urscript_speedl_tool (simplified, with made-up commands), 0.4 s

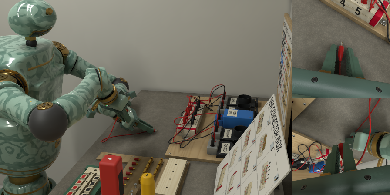R -88 505 1171, 37 82 43, -76 0 65, 9. L -6 610 1303, 80 58 13, 16 0 -99, 20. Base. Camera 625, -1 34 94, 100 3 0

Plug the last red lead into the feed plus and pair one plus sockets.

right: speedl(in_tool([-0.003, -0.003, 0.000, 0.02, 0.01, 0.01]), a=5)
right: rq_move(255)
left: speedl(in_tool([0.004, 0.000, -0.002, 0.00, 0.00, 0.00]), a=5)
left: rq_move(255)
set_base([0.000, 0.000, 0.000])
